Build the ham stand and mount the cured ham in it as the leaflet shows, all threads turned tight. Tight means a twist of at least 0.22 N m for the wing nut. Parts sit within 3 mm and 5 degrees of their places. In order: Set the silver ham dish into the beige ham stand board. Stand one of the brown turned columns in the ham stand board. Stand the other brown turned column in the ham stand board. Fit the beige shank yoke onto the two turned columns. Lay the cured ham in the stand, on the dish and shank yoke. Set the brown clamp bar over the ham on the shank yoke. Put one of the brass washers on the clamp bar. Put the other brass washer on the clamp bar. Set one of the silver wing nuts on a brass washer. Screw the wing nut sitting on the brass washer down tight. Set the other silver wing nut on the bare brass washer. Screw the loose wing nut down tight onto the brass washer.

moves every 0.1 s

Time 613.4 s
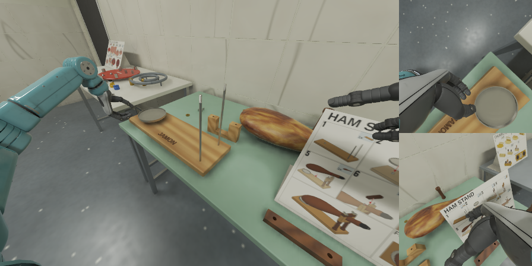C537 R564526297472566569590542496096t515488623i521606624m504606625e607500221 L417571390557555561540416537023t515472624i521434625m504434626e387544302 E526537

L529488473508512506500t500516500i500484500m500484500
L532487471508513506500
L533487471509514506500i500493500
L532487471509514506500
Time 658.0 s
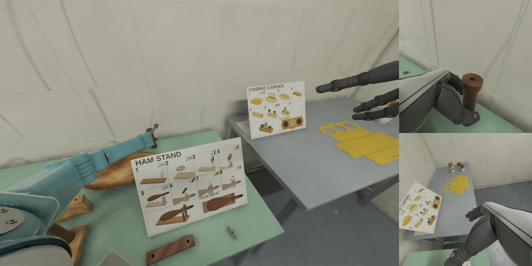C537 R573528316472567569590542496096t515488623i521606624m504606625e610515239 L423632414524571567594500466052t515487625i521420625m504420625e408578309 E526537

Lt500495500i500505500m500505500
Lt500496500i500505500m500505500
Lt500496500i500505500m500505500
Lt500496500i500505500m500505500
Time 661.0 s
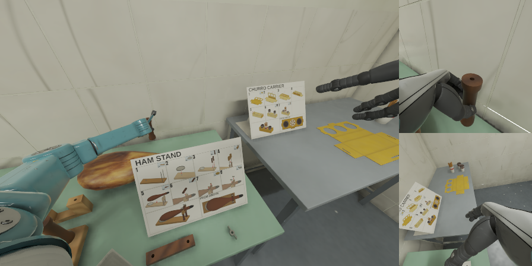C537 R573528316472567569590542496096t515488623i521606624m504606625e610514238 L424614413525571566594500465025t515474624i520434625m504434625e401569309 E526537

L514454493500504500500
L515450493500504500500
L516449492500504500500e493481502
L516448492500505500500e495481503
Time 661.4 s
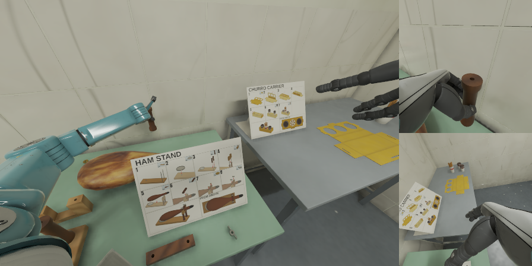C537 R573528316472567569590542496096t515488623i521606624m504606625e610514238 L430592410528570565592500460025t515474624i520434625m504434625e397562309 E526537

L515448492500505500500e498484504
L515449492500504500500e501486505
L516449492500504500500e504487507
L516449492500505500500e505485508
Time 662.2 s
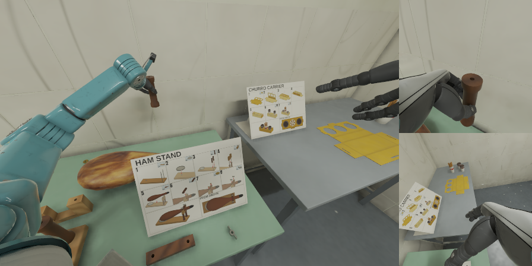C537 R573528316472567569590542496096t515488623i521606624m504606625e610514239 L442552403535571561586501449025t515474624i520434625m504434625e400551315 E526537

L502493499
hold
hold
hold
B500499502
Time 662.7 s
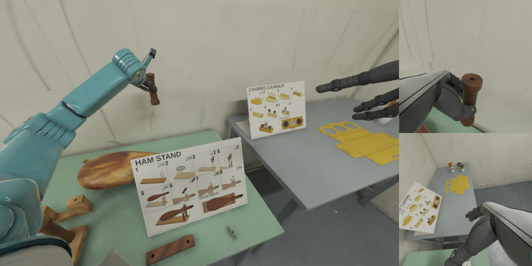C537 R573528316472567569590542496096t515488623i521606624m504606625e610514238 L443551403536571561586501449025t515474624i520434625m504434625e401551315 E526537

B498495509
B496491518
B494486528
B493481537
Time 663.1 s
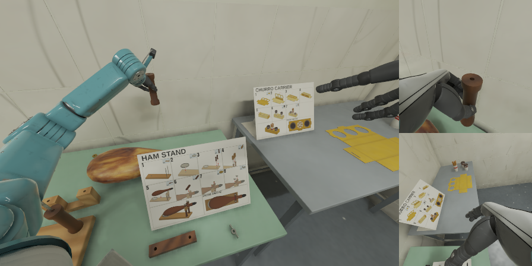C537 R573528316472567569590542496096t515488623i521606624m504606625e610514238 L443551403536571561586501449025t515474624i520434625m504434625e402551317 E526537

B491477545
B490474553
B489470560
B488467566
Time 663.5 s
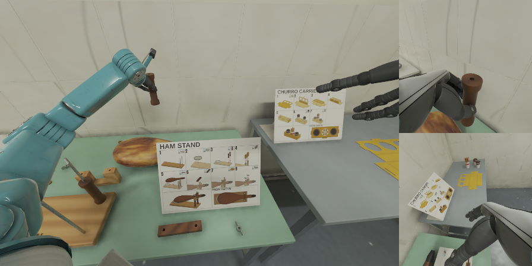C537 R573528316472567569590542496096t515488623i521606624m504606625e610514237 L443551403536570561586501449025t515474624i520434625m504434625e402551319 E526537

B487465570
B486463574
L500500500 B486461577
B486460579
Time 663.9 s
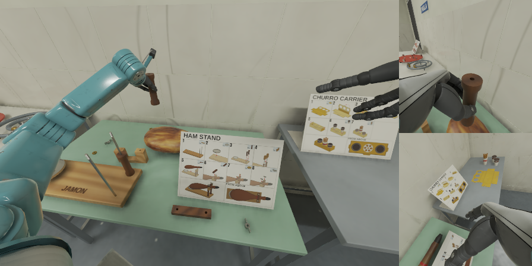C537 R573528316472567569590542496096t515488623i521606624m504606625e609514237 L443551403536570561586501449025t515474624i520434625m504434625e402551320 E526537

B486460580
B486460579
B486461576
B487463573
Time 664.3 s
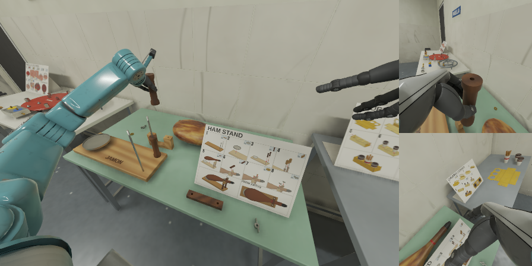C537 R573528316472567569590542496096t515488623i521606624m504606625e609514237 L443551403536570561586501449025t515474624i520434625m504434625e402551319 E526537

B488466570
B488468565
B489471558
B490475550
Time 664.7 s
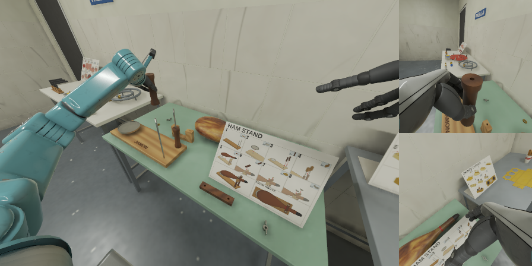C537 R573528316472567569590542496096t515488623i521606624m504606625e610514238 L443551403536570561586501449025t515474624i520434625m504434625e402551318 E526537

B492479543
B493483535
B495487526
B497492516
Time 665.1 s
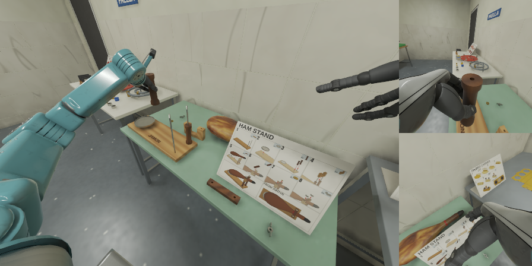C537 R573528316472567569590542496096t515488623i521606624m504606625e610514238 L443551403536570561586501449025t515474624i520434625m504434625e401551316 E526537

hold
hold
hold
hold
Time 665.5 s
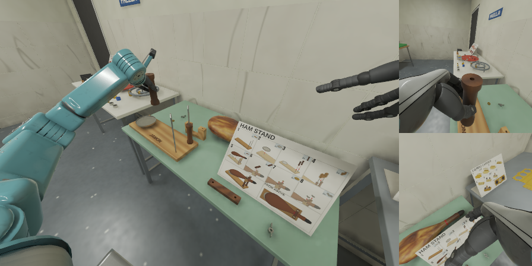C537 R573528316472567569590542496096t515488623i521606624m504606625e610514238 L443551403536571561586501449025t515474624i520434625m504434625e401551315 E526537

hold
L510501494500503500500
L521504489500506500500
L531505483500509500500
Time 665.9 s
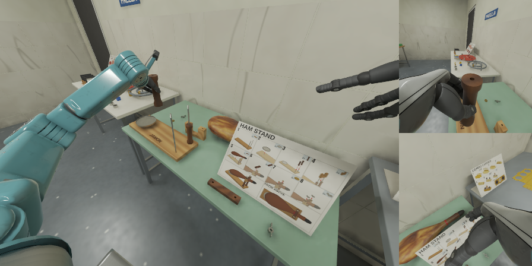C537 R573528316472567569590542496096t515488623i521606624m504606625e610514238 L447551401538571560584501445025t515474624i520434625m504434625e401552315 E526537

L535505481500510500500
L530505484500508501500
L521504489500506501500
L513502493500504500500
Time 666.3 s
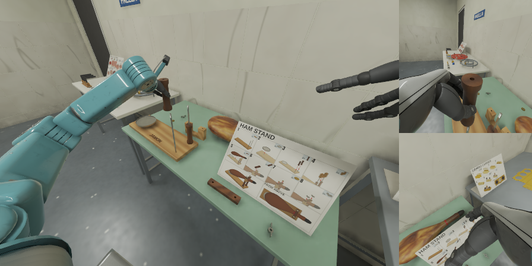C537 R573528316472567569590542496096t515488623i521606624m504606625e610514238 L460554394544571555577502436025t515474624i520434625m504434625e403554316 E526537

L508501495
L505500497500502500500
hold
hold
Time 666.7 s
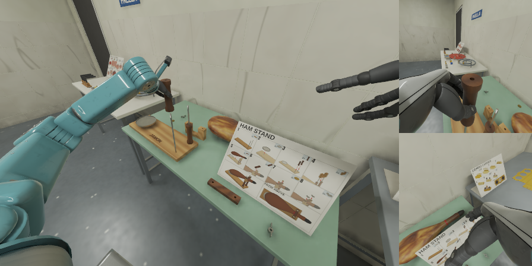C537 R573528316472567569590542496096t515488623i521606624m504606625e610514239 L462554392546571554575502434025t515474624i520434625m504434625e403554316 E526537

L500500500
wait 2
L500501500
L500503500
L500505500
L499506500499500499500
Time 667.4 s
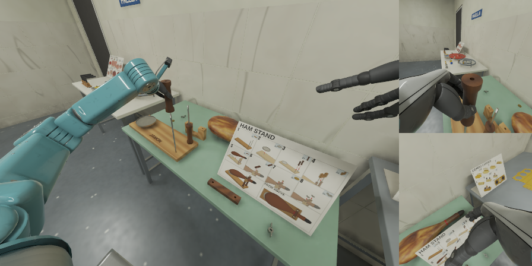C537 R573528316472567569590542496096t515488623i521606624m504606625e610514239 L462555392546571554575502434025t515474624i520434625m504434625e403555316 E526537

L499506501
L500505501
L500505500
L500505500e498498499
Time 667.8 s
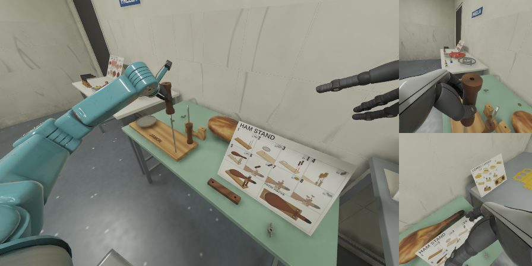C537 R573528316472567569590542496096t515488623i521606624m504606625e610514238 L462557393546571553575500434025t515474624i520434625m504434625e402555315 E526537

L500504500
L500503500
L500504500
L500505500
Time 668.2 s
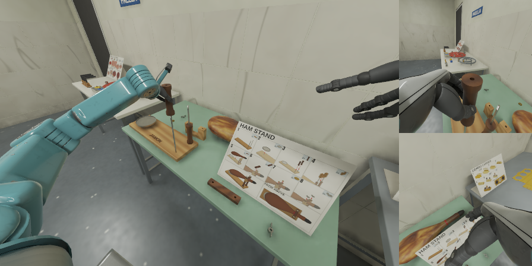C537 R573528316472567569590542496096t515488623i521606624m504606625e610514238 L462559393546571553575500434025t515474624i520434625m504434625e402555315 E526537

L500506500
L500506499
L500506499t502485497m501507498
L500505500
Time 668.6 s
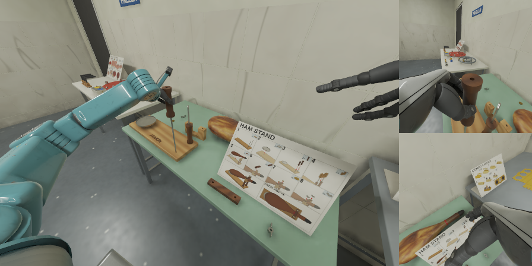C537 R573528316472567569590542496096t515488623i521606624m504606625e610514238 L462562393546571553575501434025t515474624i520434625m504434625e401556314 E526537

L500506500
L500506500
L500506500
L500505500
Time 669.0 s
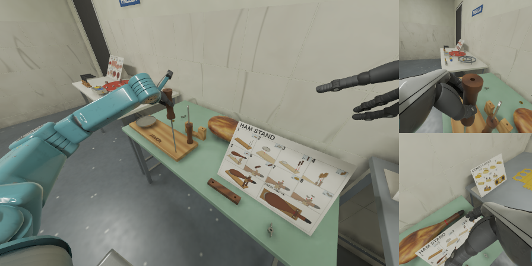C537 R573528316472567569590542496096t515488623i521606624m504606625e610514238 L462564393546571553575500434025t515475625i520434625m505435625e401557314 E526537

L500505500
L500500500
hold
hold
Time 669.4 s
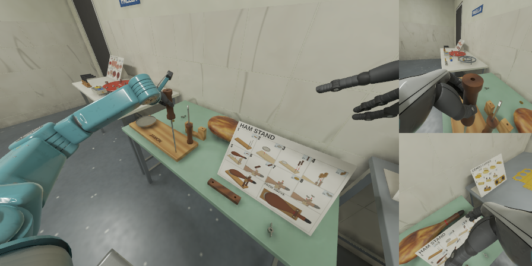C537 R573528316472567569590542496096t515488623i521606624m504606625e610515239 L462565393546571553575501434025t516475625i520434625m505435625e401557314 E526537

hold
hold
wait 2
L501500501
L501501501
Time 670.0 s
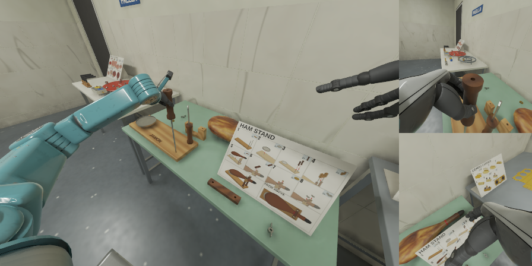C537 R573528316472567569590542496096t515488623i521606624m504606625e610514239 L462565393546571553575501434025t516475625i520434625m505435625e401557314 E526537

L501501500
L501500499
L500500498
L499501498
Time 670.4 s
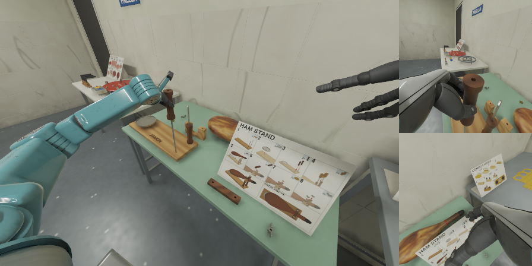C537 R573528316472567569590542496096t515488623i521606624m504606625e610514238 L462565393546571553575501434025t516475625i520435625m505435625e401557314 E526537

L498502499
hold
L499501501
L499501502
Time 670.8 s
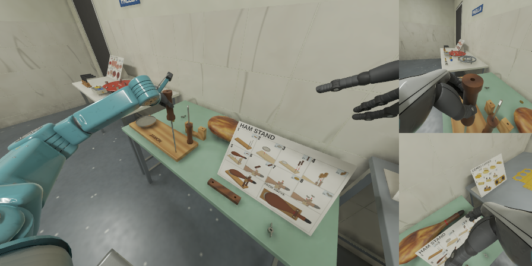C537 R573528316472567569590542496096t515488623i521606624m504606625e610514238 L462566393546571553575500434025t516475625i520435625m505435625e400557313 E526537

L500501502
L501501502
L502501501t501484495i500510497
L502502499
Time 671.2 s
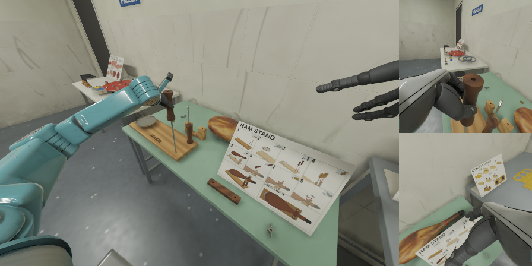C537 R573528316472567569590542496096t515488623i521606624m504606625e610514238 L462566393546571553575500434025t516475625i520435625m505435625e401558314 E526537

L500502499
L499501499
hold
L500500499
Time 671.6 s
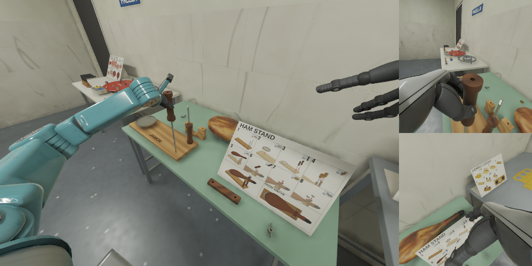C537 R573528316472567569590542496096t515488623i521606624m504606625e610514238 L462567393546571553575500434025t515475624i521435625m505435625e400558313 E526537

hold
hold
L500514500
L500529500
L500542500
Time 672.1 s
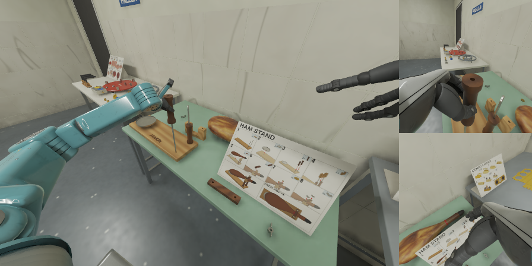C537 R573528316472567569590542496096t515488623i521606624m504606625e610514239 L462573393546571553575500434025t515475624i521435625m505435625e400560312 E526537

L500547500
L500551499
L500552499e500514494
L500552500e502514495
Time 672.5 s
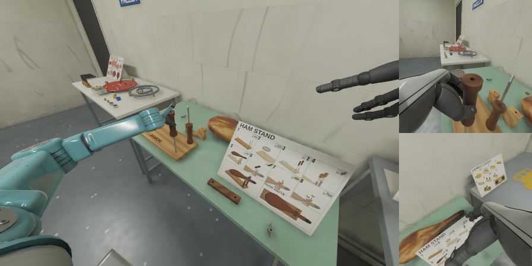C537 R573528316472567569590542496096t515488623i521606624m504606625e610514238 L462594393546571553575500434025t515475624i521435625m505435625e399566309 E526537

L500551500e504516495
L500550499
L499547499
L500538499
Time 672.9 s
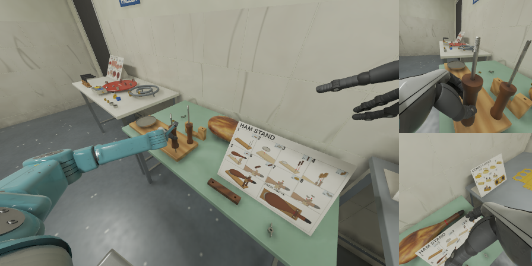C537 R573528316472567569590542496096t515488623i521606624m504606625e610514238 L462615393547571553575500434025t515475624i521435625m505435625e401574307 E526537

L500528499
L500520500
L500515500
hold
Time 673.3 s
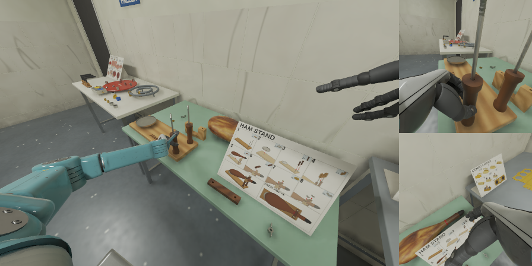C537 R573528316472567569590542496096t515488623i521606624m504606625e610514239 L462624393547571553575500434025t515475624i521435625m505435625e403578306 E526537

L500502499
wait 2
L500501500t501488498i500507498m499505498
Lt500496499i500503499m500502499
Lt500501500i500499500m500499500
Lt500501500i500499500
Lt500502500i500498500m500498500
Lt500502500i500498500m500497500
